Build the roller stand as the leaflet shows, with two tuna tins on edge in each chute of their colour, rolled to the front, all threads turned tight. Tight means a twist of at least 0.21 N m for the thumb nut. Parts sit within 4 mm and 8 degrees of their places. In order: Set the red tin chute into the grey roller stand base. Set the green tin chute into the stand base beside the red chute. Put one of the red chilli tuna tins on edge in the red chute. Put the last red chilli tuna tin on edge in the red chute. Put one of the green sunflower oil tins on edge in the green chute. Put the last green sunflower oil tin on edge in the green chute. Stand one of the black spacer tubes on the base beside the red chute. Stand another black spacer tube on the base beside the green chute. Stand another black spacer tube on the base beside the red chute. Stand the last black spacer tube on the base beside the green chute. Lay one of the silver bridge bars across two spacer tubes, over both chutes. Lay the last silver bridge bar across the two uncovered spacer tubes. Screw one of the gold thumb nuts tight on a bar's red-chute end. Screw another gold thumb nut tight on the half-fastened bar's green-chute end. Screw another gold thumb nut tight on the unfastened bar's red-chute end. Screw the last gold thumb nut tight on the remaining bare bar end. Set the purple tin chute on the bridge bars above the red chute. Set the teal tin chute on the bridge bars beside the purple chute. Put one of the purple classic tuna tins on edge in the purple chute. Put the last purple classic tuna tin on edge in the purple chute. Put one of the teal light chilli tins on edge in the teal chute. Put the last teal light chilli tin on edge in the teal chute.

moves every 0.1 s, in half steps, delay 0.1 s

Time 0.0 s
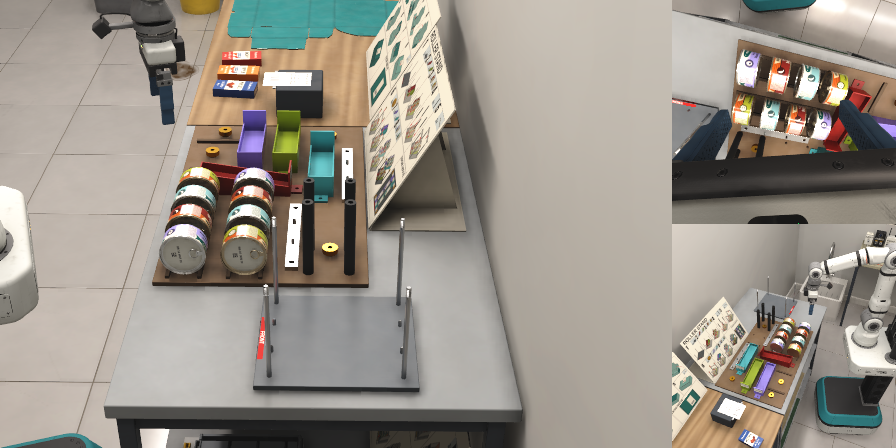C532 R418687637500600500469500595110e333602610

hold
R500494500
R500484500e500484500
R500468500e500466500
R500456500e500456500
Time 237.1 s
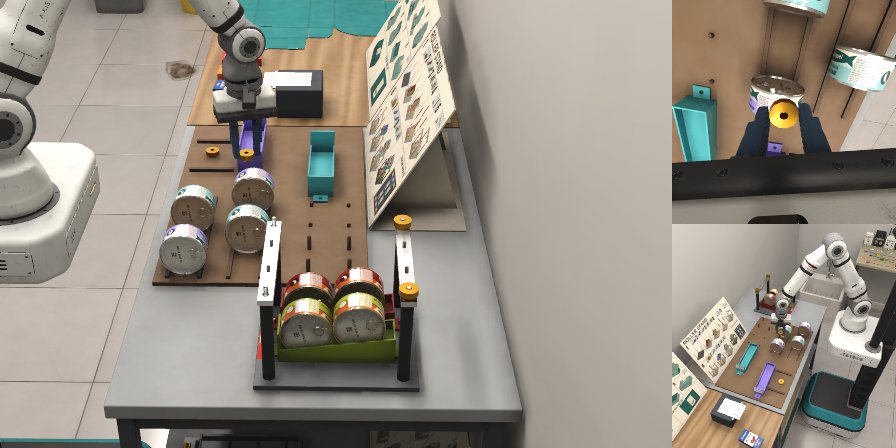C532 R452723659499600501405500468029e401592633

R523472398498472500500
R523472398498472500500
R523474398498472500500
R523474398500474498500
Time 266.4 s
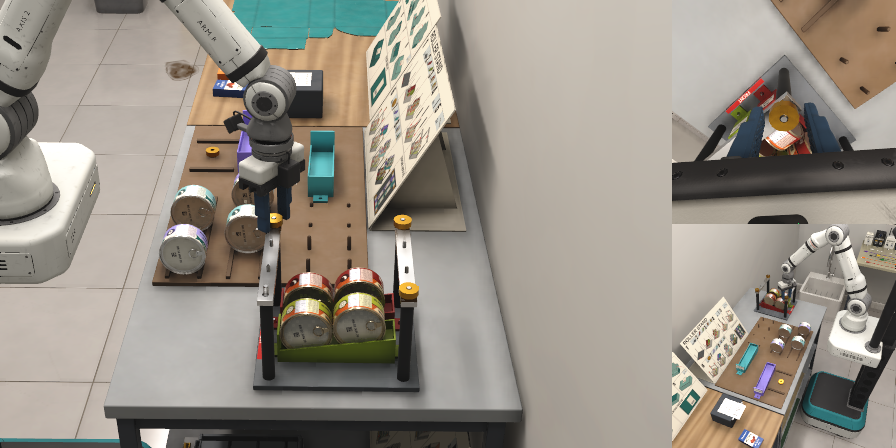C532 R468716591500600500547500588040e404592602

R500500500500496500500
R500500500500544500500
R500498500500580500500
R500498500500596500500
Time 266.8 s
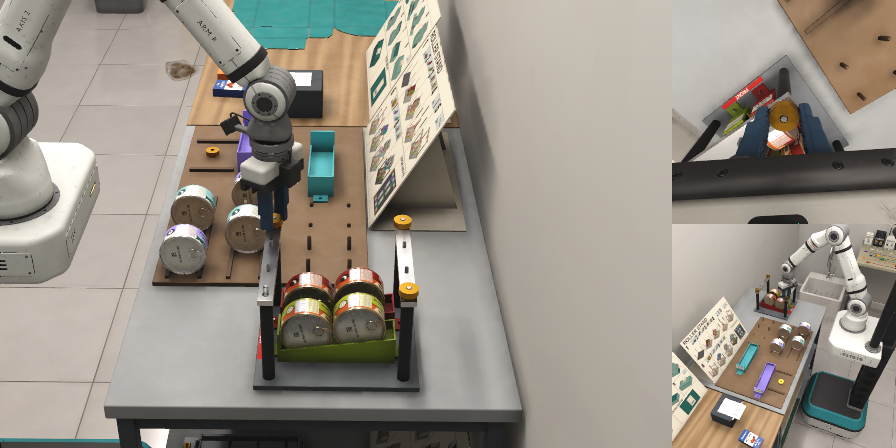C532 R468717591500600500567500574030e404592602

R500500500500464500493
hold
hold
hold
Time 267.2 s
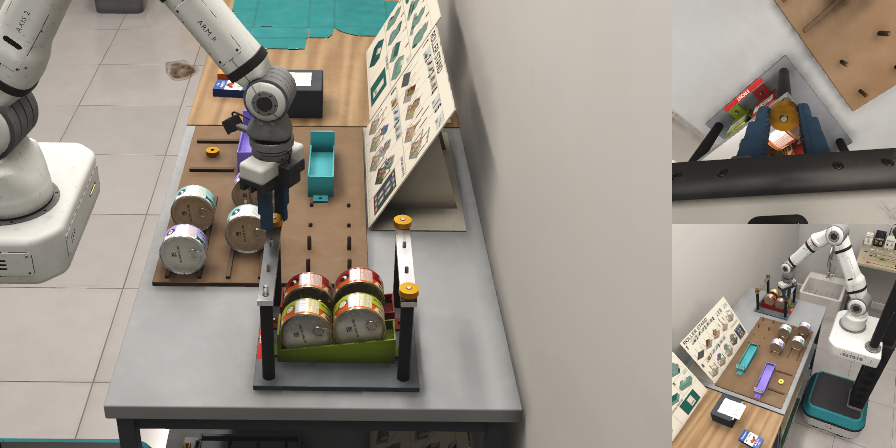C532 R468716591500600500555500584028e404592602

hold
R500500500500506500492
R498500500500510500500
R498500500500512500500
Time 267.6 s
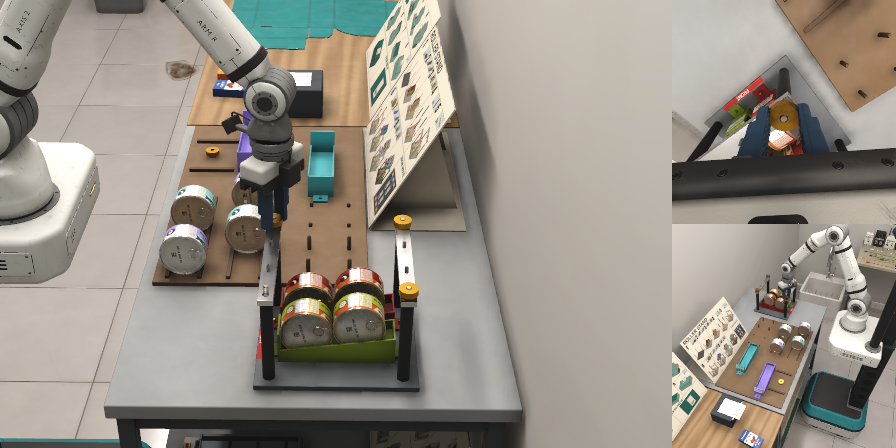C532 R468716591500600500558500582027e404592602

R498500500500514500500
R498500500500514500500
R498500500500512500500
hold
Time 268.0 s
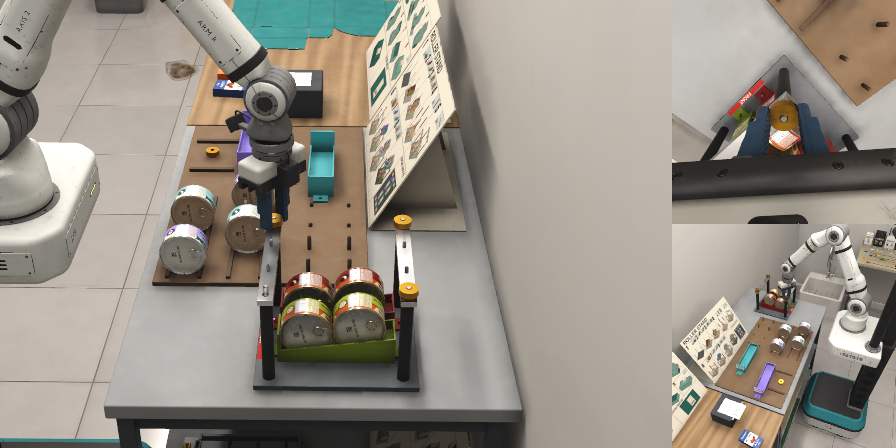C532 R468716591500600500565500576027e404592602

hold
R498500500500506500500
R498500500500510500500
R498500500500512500500
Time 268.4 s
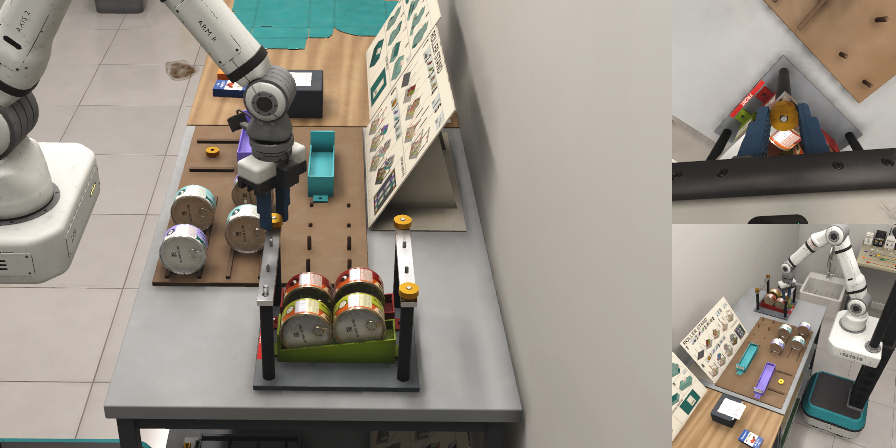C532 R468716591500600500569500573027e404592602

R498500500500514500500
R498500500500514500500
R498500500500512500500
hold
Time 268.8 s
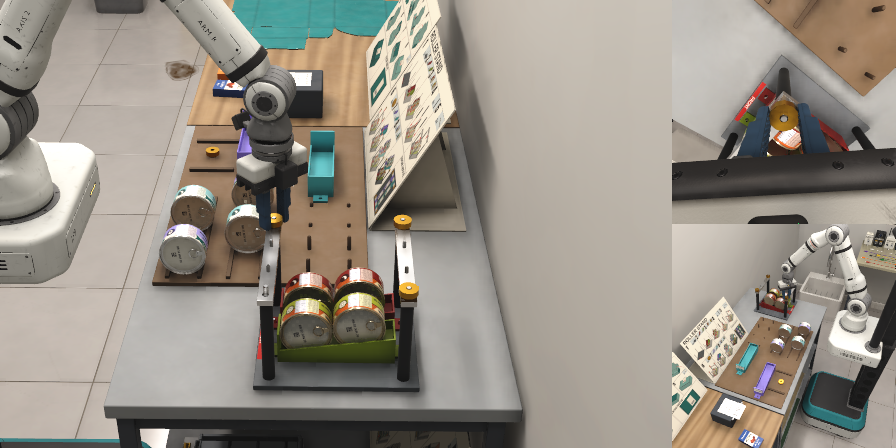C532 R468716591500600500575500566027e404592602

hold
R498500500500506500500
R498500500500512500500
R498500500500514500500
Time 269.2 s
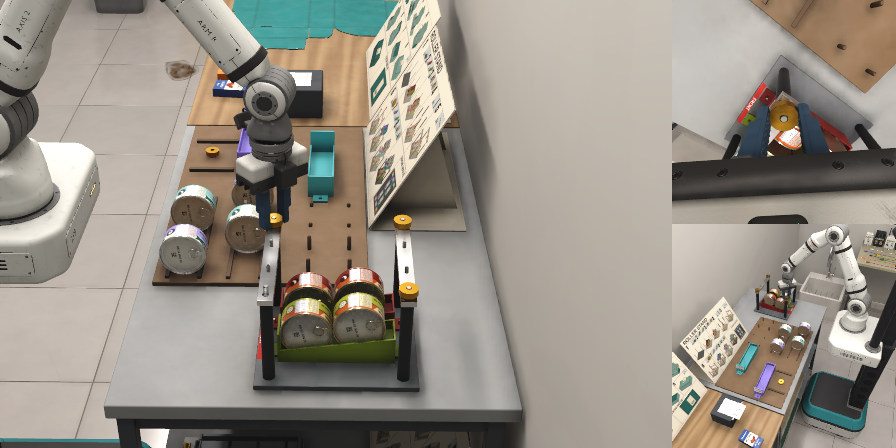C532 R468716591500600500578500563027e404592602

R498500500500514500500
R498500500500514500500
R498500500500512500500
R498500500500508500500
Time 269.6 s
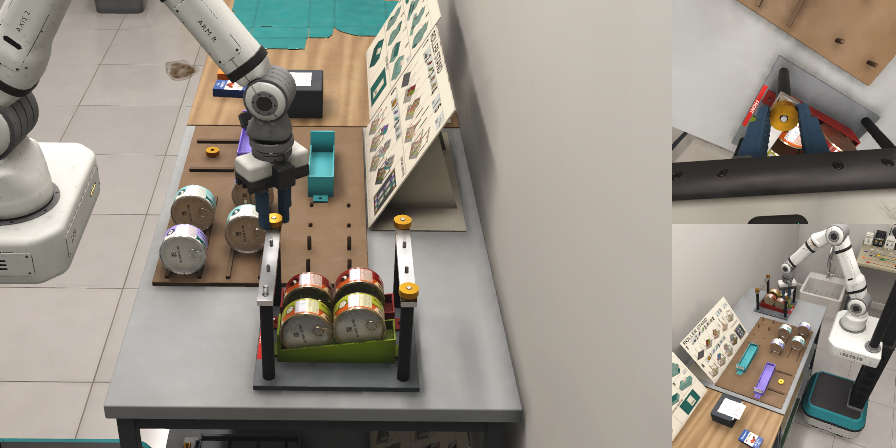C532 R468716591500600500583500556027e404592602

hold
hold
R498500500500546500505
R498500500500590500500
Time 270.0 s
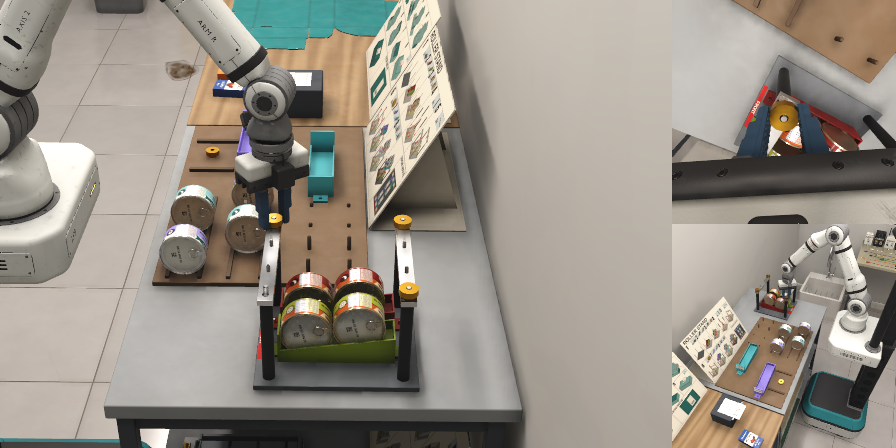C532 R468716591500600500590500544027e404592602

R498500500500608500500
R500500500500500500500
R500500500500454500504
hold
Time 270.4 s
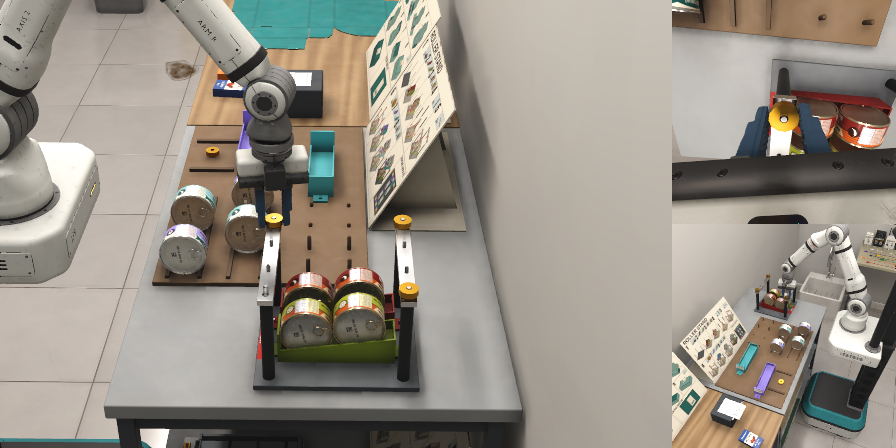C532 R468717591500600500597500526028e404592602

R500498500500500500505
hold
R500498500500500500492
R500498500500504500500
R498498500500508500500
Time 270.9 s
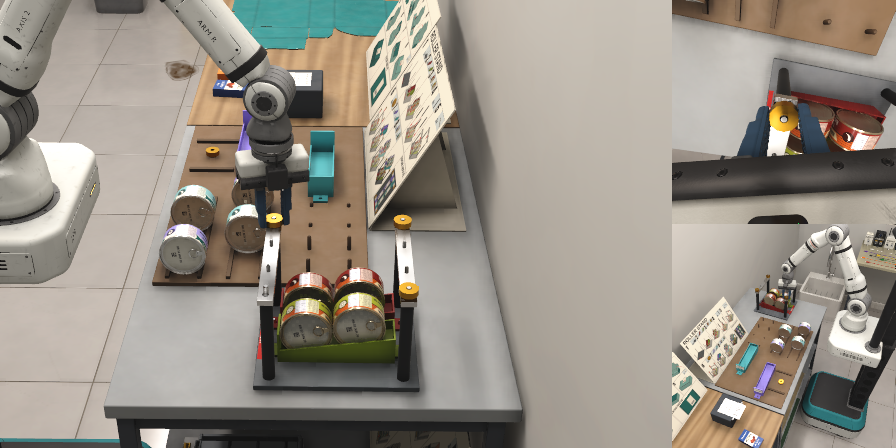C532 R468717591500600500596500526027e404592602

R498498500502514500500
R500498500502518500500
R500498500500516500500
hold
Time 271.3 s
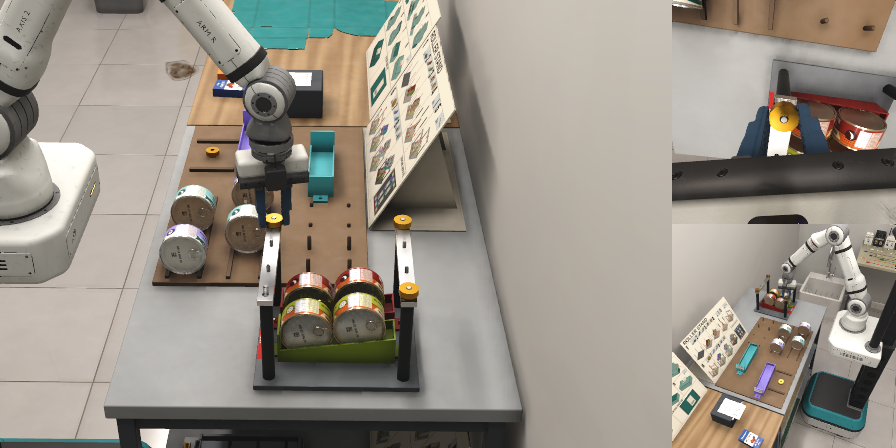C532 R468717591500600501598500519028e404592602

R500498500500508500500
R500498500500508500500
R500498500500508500500
R500498500500508500500
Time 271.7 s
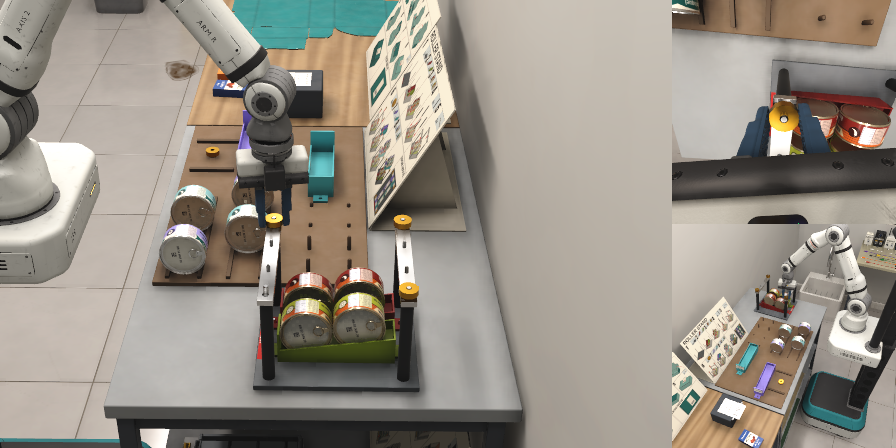C532 R468716591500600500599500515028e404592602

hold
hold
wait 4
R500496500500502500512
hold
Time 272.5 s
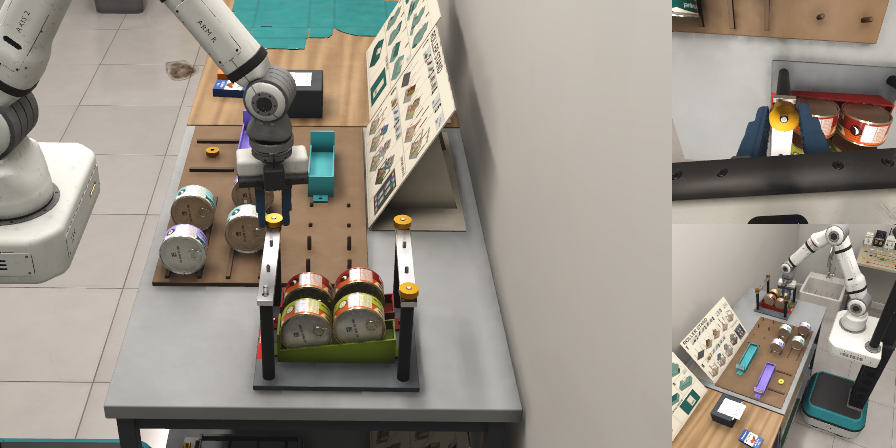C532 R468716591500600500599500513028e404592602

hold
R498498500
hold
hold
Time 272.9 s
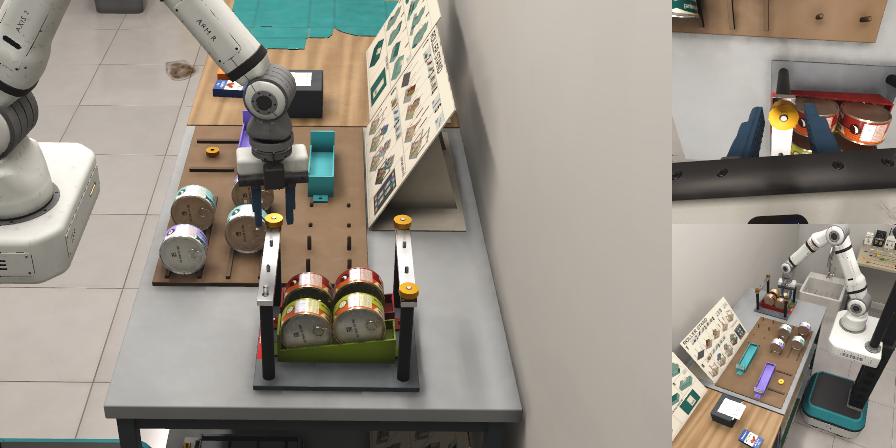C532 R468716591500600500599500513040e404592602

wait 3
R500502500
hold
hold
R500496500
R498480502
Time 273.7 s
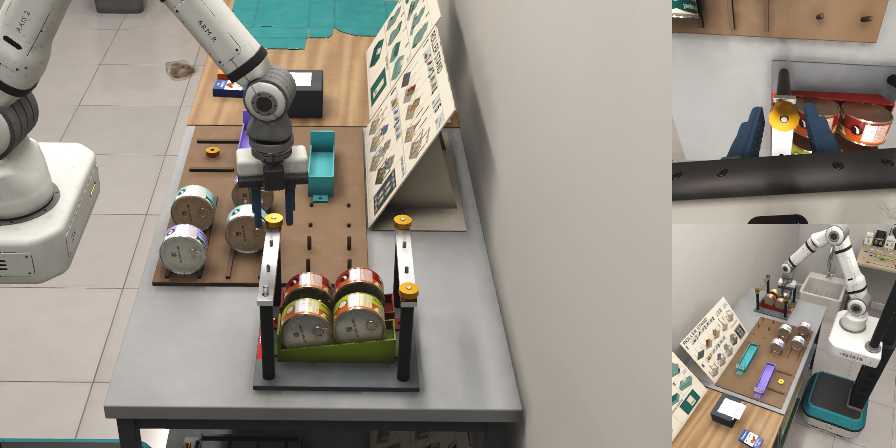C532 R468716591500600500599500513040e404592602

R497468508500498500500
R490482531500492500500
R484504555500484500510
R478518580500476500500
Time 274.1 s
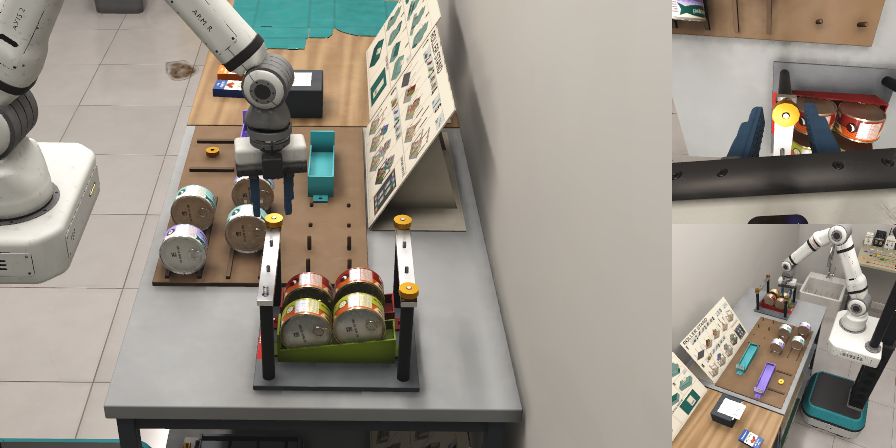C532 R466713595500600500599500517040e401589605

R471524594500472500500
R469526600500470500500
R469526602502468500500
R469526602502468500500
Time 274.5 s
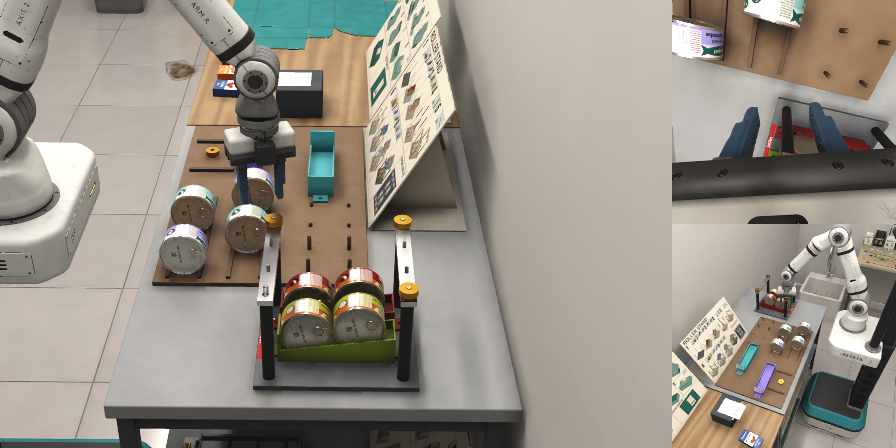C532 R460718616500600500593500537050e400589614

R469524602500470500500
R469526602500470502500
R469526602502470502500
R469526602502470500500
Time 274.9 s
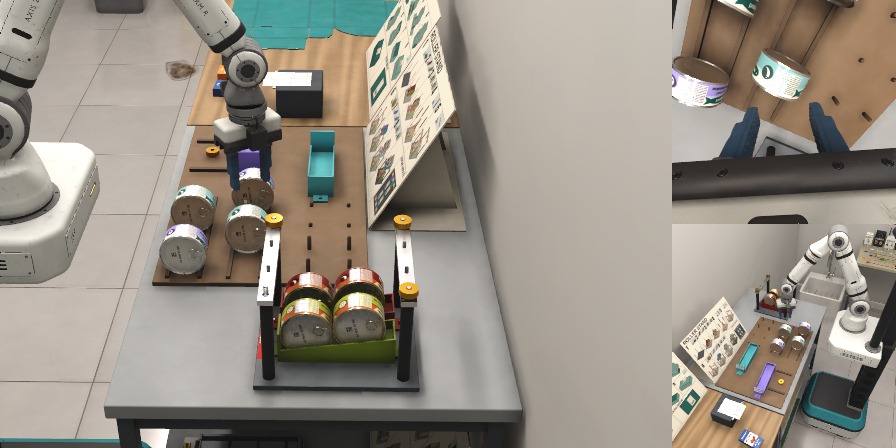C532 R453723638499600499582501558050e401591625

R469526602502470500500
R469526602502470500500
R469526602502470500500
R469526602500468500500
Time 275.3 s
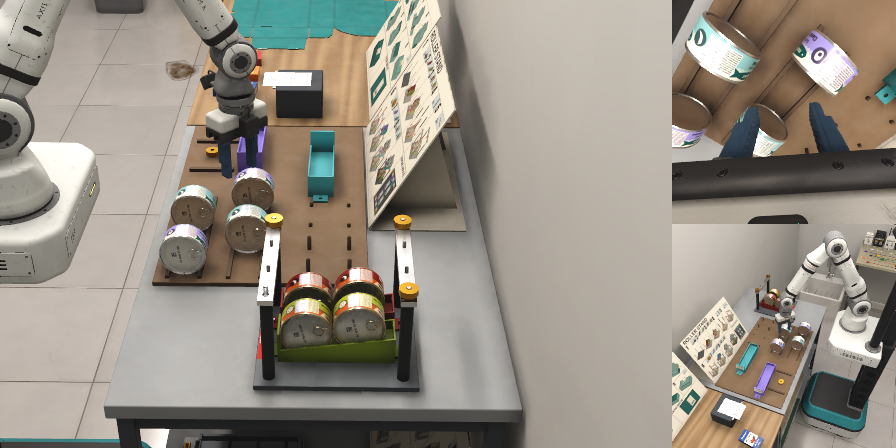C532 R446729660500600500566500575050e402594638

R471526604500468500500
R469526602502470502500
R469526602502470502500
R471524602502470500500
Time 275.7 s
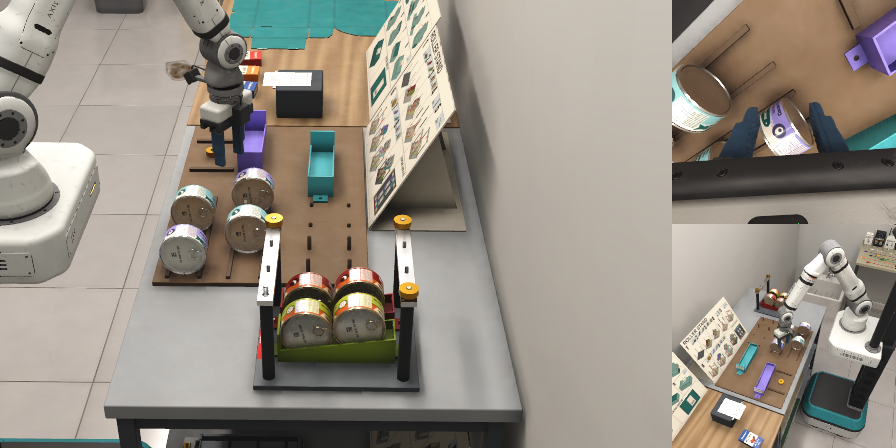C532 R439735682499600500547501588050e401599652

R471526602502470500500
R469526602502470500500
R469526600502470500500
R469524600500470500500
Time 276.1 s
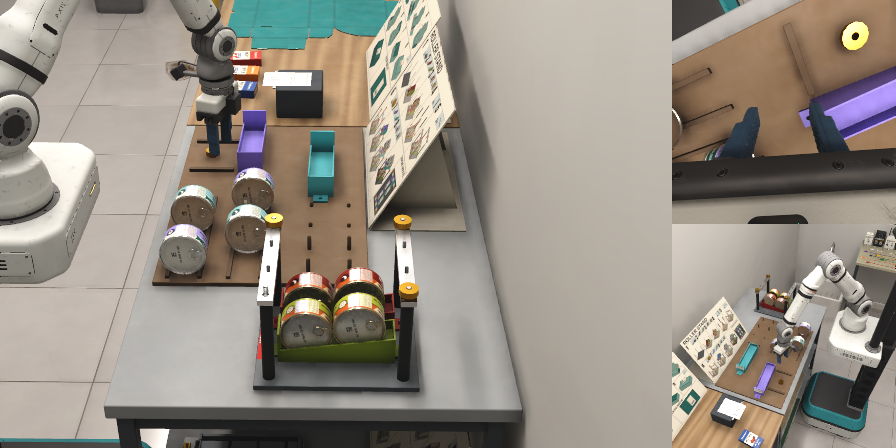C532 R433741704500600500526500597050e399607666

R473524594500472500500
R477520574502478500500
R484512551502484500500
R492504525
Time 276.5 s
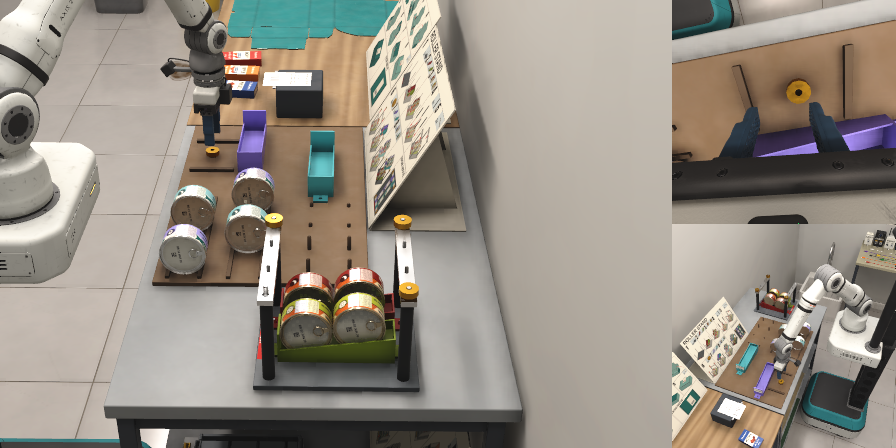C532 R427745722500600500507500600050e396614676

R499502508
hold
hold
hold
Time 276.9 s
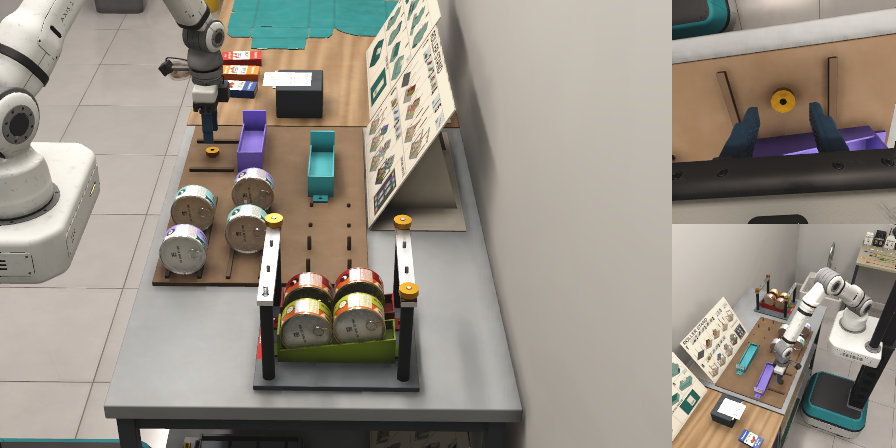C532 R426746724500600500505500600050e396614676

hold
R500520498
R502540498500498502500
R502548500
R502542500
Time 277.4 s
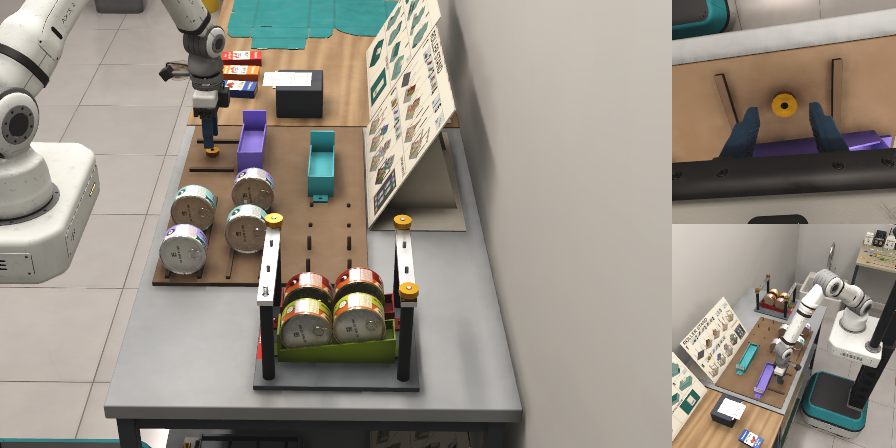C532 R427751724499600500504500600050e398619679

R500530498
R500516500
R500508500
hold
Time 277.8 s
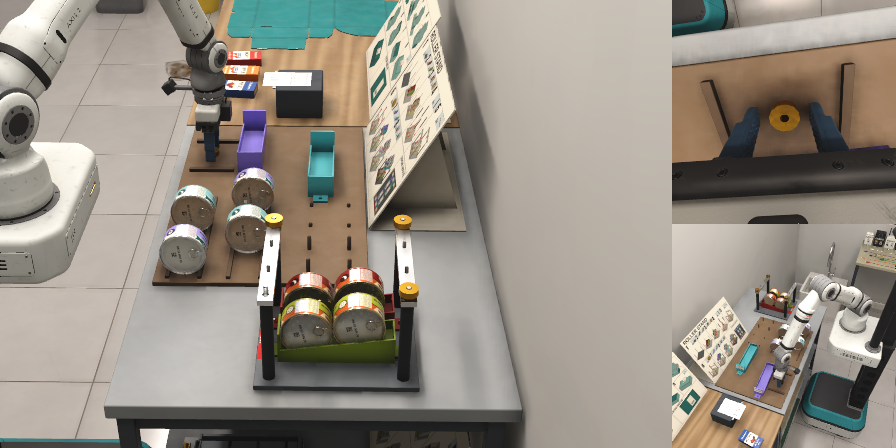C532 R427757724499600500504500600050e400622681

hold
R500498500500500500473
hold
hold
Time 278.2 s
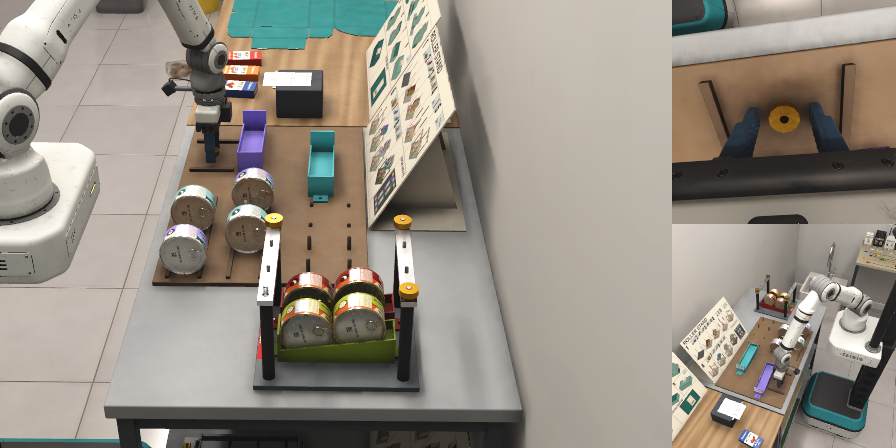C532 R427757724499600500504500600045e400622681

hold
hold
hold
hold
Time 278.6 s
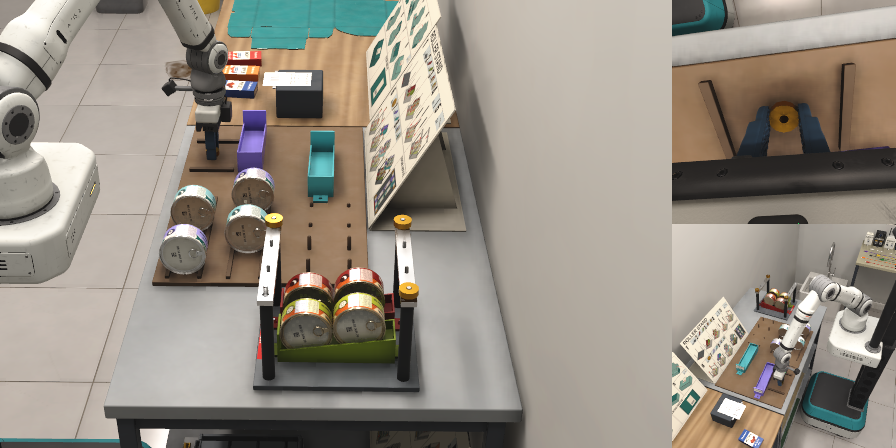C532 R427757724499600500504500600027e400622681

R498500500500500500495
hold
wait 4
R500472498
R502444494500498500500
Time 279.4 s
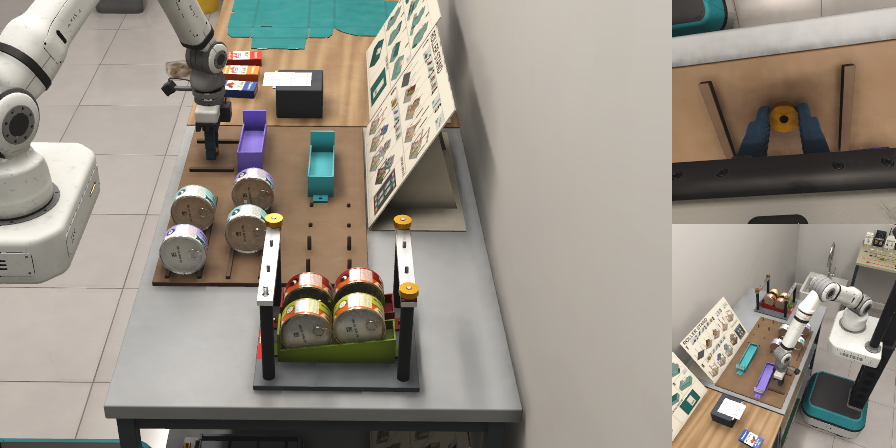C532 R427755724499600500504500600027e399620680

R506420475500492498500
R511412455500486500500
R515424429500480500500
R520442410500474500500
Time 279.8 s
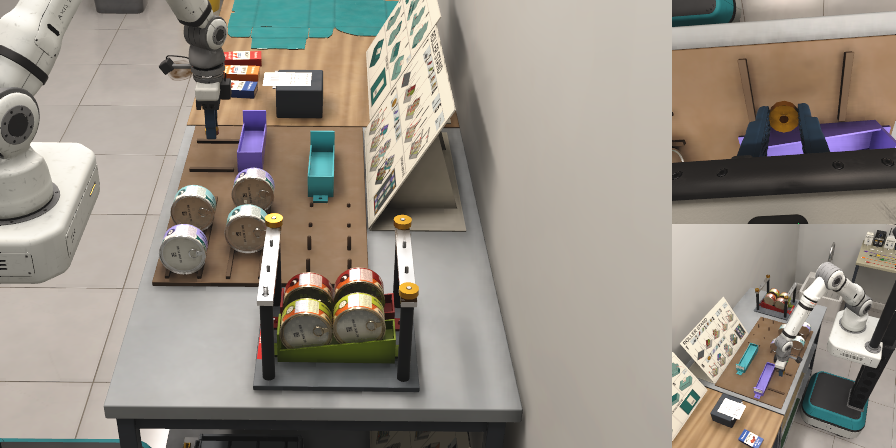C532 R429738715499600501494499600027e396607668

R521452402498470500500
R523456398498468500500
R523456398498468500500
R523456398498468500500
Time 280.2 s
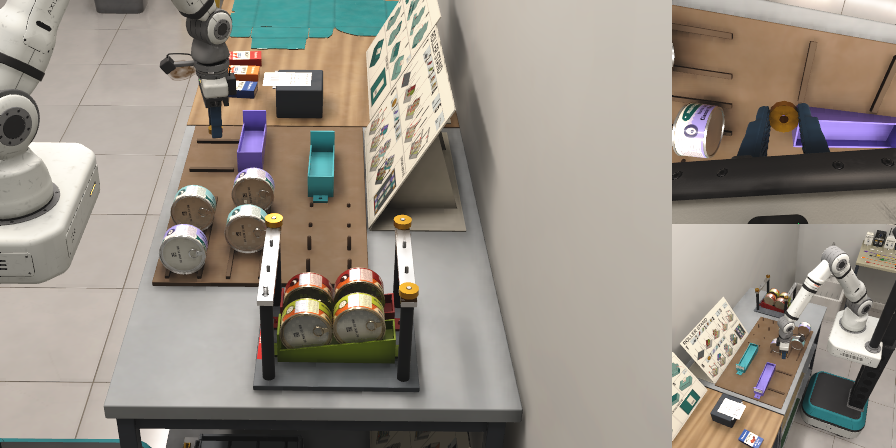C532 R434728693499600500471499596027e395596652

R523458398500468500500
R523458398500468500500
R523458396498468500500
R523460396498468498500
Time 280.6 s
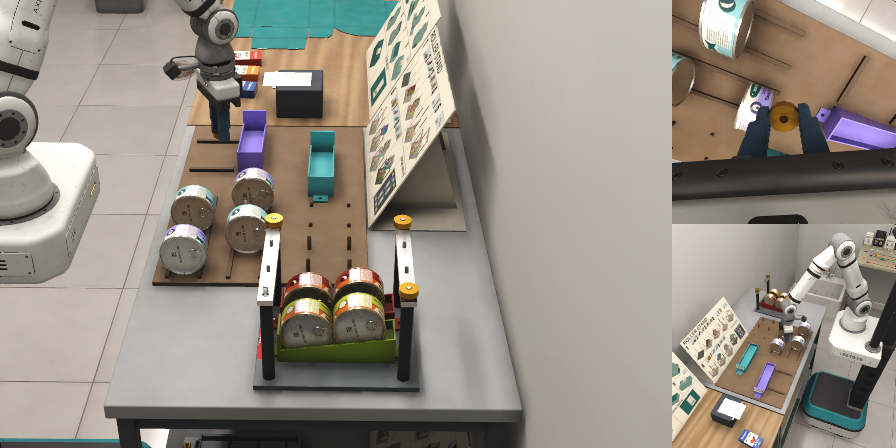C532 R439719671499600501449499586027e391589637

R523464396498468498500
R523468394498468500500
R525470394498468500500
R524474392498468500500
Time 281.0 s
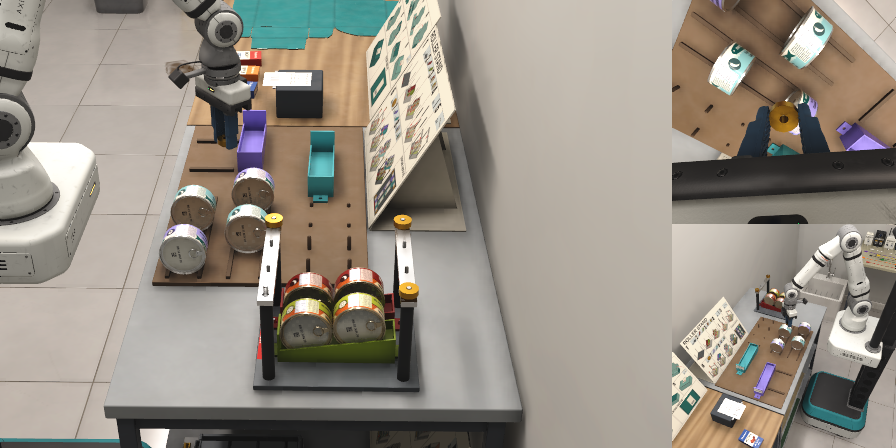C532 R444712648499600501430499571027e387584624

R524478392498466500500
R524480390500466500500
R526484390500466500500
R526488390498466498500
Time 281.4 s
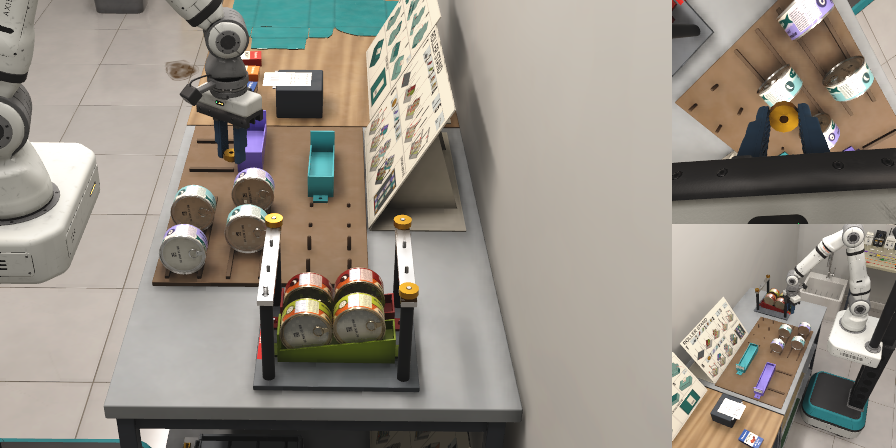C532 R449708625499600501414498551027e385583615

R526492390498466498500
R524494388498466500500
R526498388498466500500
R526502388498466500500
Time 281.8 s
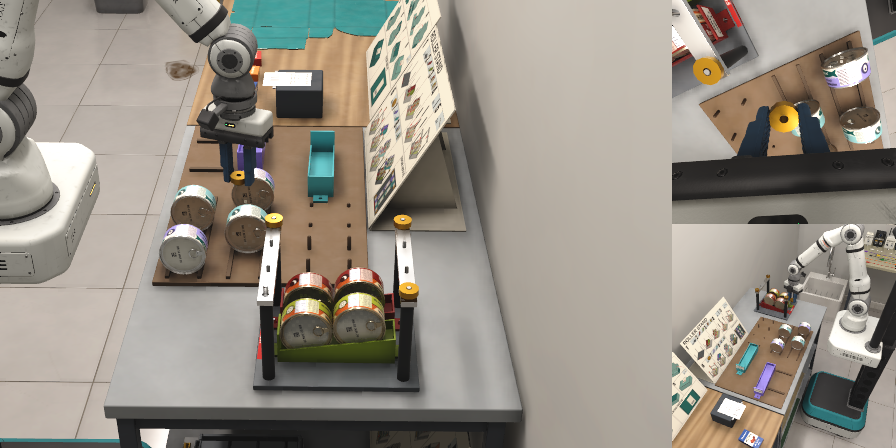C532 R454706601499600501404499528027e388584607

R526506388498466500500
R524508388498466500500
R526508388500466498500
R526510390500466498500
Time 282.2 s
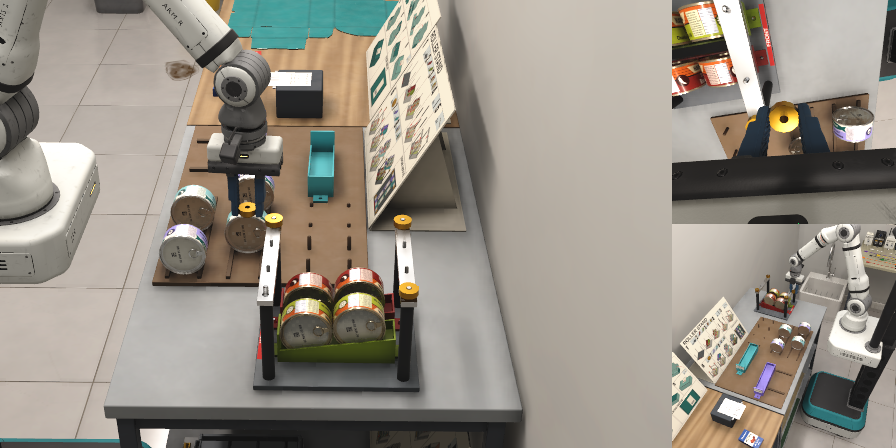C532 R459707578499600501400499502027e394587598

R524510390498466500500
R524510390498466500500
R525508394498468500500
R521508402500472500500
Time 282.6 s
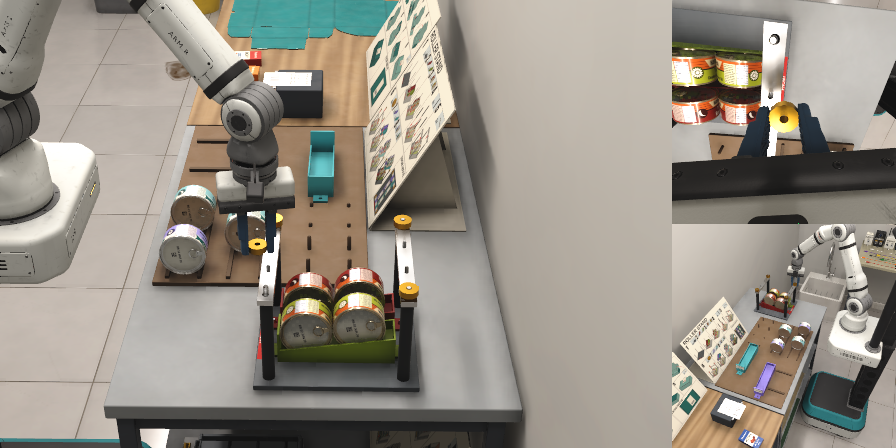C532 R465709554499600501403499477027e401593587

R517506429500478500500
R509506457498486500500
R505506482
R502506494
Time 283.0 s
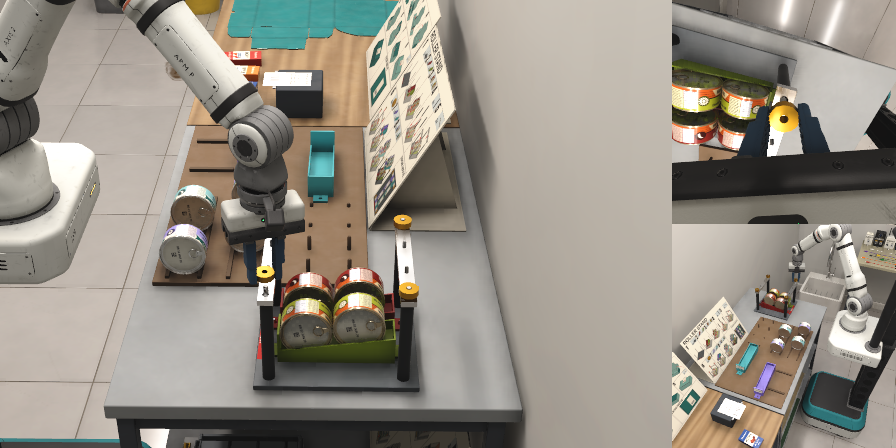C532 R467711544499600500406499466027e404597581

hold
R500500500
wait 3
R500500502502500498500
R500502504
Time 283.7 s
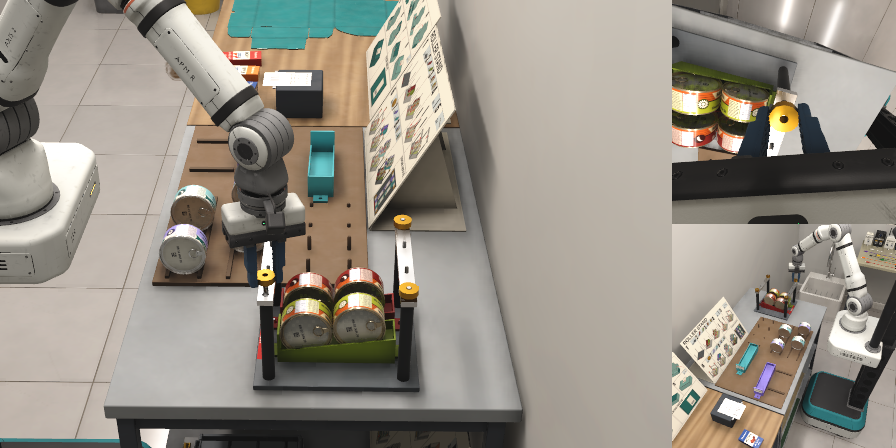C532 R467711543499600500406499466027e404597581

R498504502
R500508502
R500510500
R500512500500498500500
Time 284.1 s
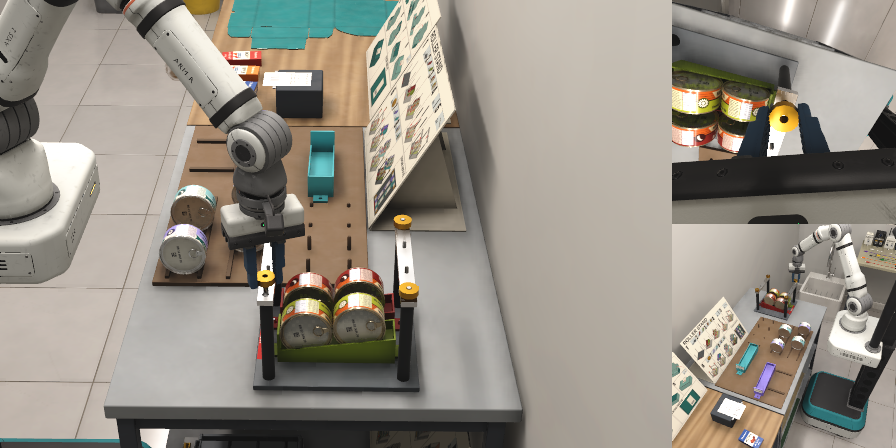C532 R467713544500600501406500466027e405597580

R498512500
R500510500
R500510500
R500510500
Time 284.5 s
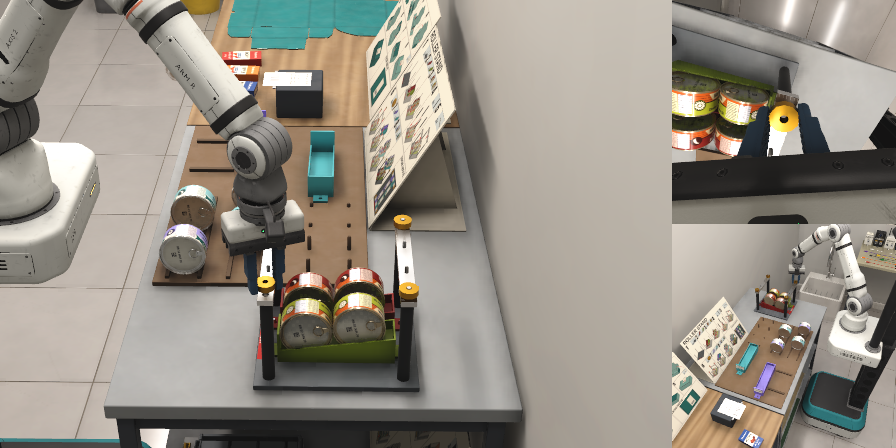C532 R467715544500600501406500465027e406598580

hold
R500500500
hold
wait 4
R500500502500546500500
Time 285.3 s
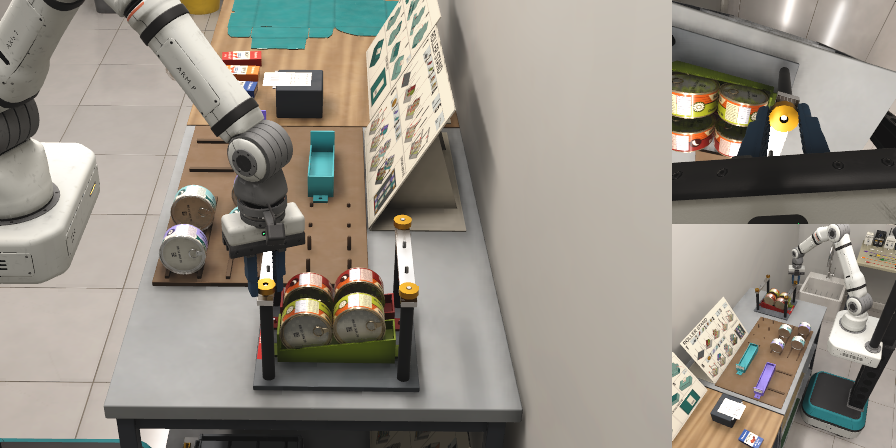C532 R467716544500600501406500465027e406598580

R500500502500590500500
R500500502500606500500
R500500500500608500500
R500500500500608500500
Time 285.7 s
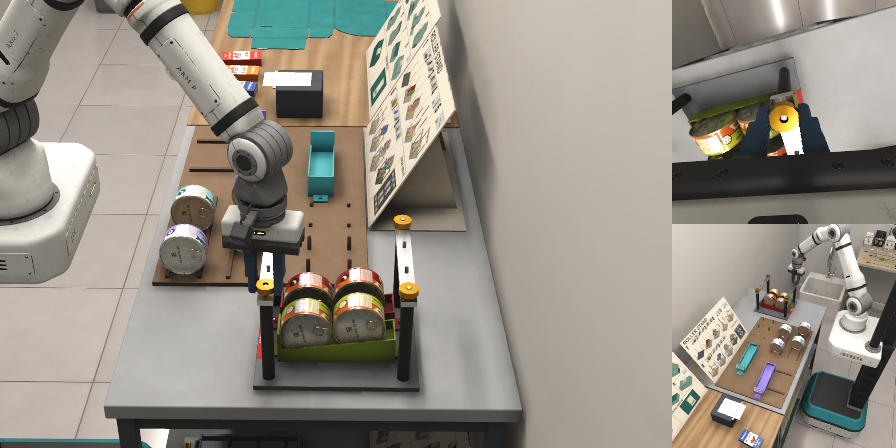C532 R468716544500600500407500537027e406598580

R500500500500608500500
R500500500500610500500
R500500500500610500500
R500500500500608500500
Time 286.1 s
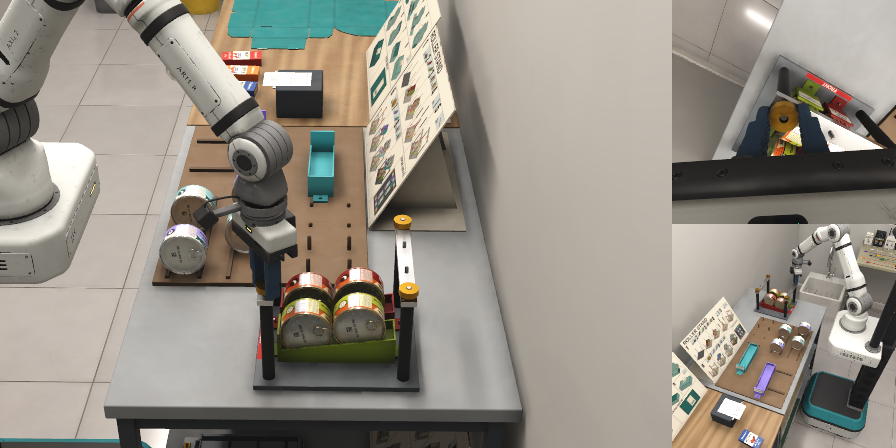C532 R468716544500600500464500593027e406598580

R500500500500608502500
R500500498500608502500
R500500498500608500500
R500500498498608500500
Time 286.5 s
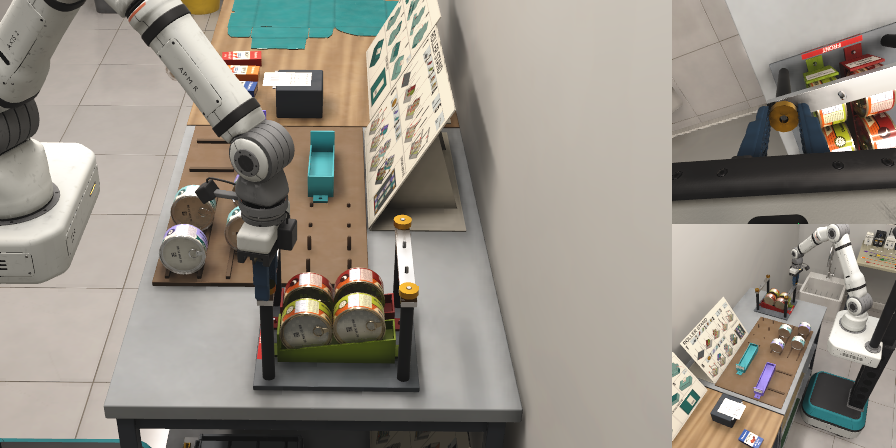C532 R468716543499600500542500591027e407599580

R500500498498608500500
R500500498500608500500
R500500498500608500500
R498500498498608500500
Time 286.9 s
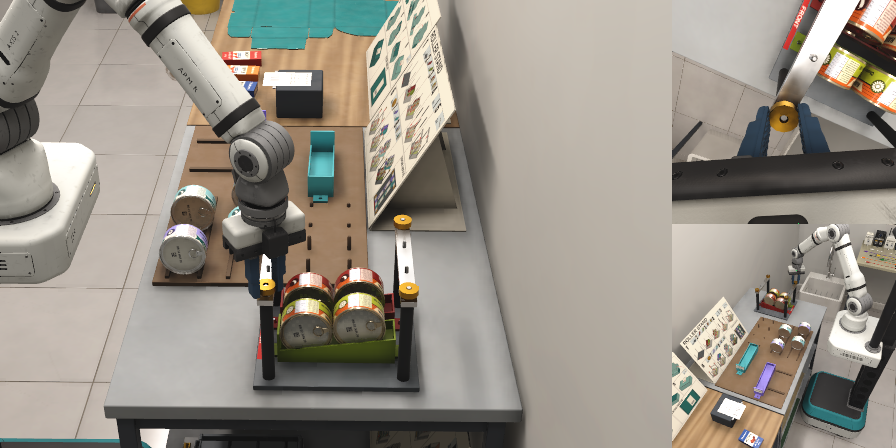C532 R468716543499600501595501532027e407599579

R498500498498608500500
R498500498500608500500
R498500498500610500500
R498500500500610500500
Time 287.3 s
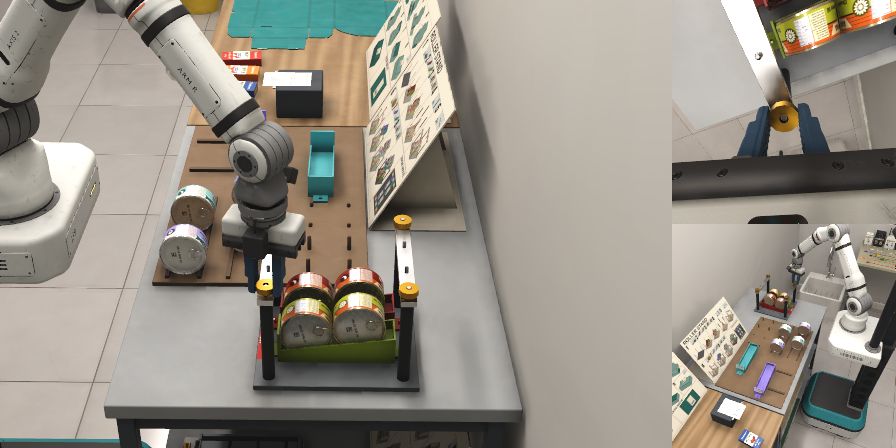C532 R467716543499600501588501453027e406599579

R498500500500608500500
R498500500500608502500
R498500500500608502500
R498500500500608500500
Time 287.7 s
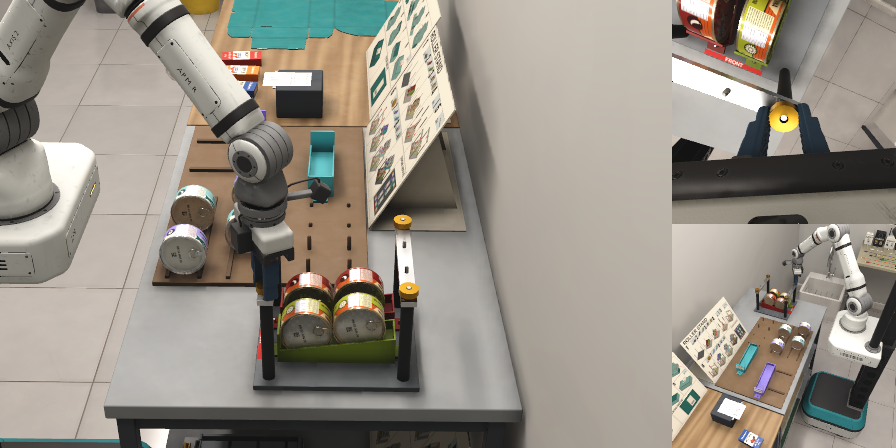C532 R467716543500600501526501403027e406598579

R498500500500600500513
R498500500500556502500
R498500500500504502500
R498500500500452500500
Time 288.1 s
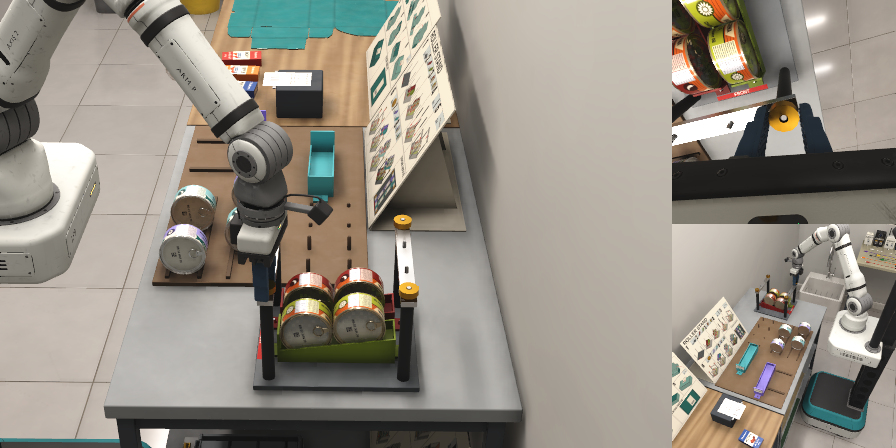C532 R467716543499600501484501401040e406598579

R500500500500414500500
R500500500500396500500
R502500500500392500500
R502500500500394500500
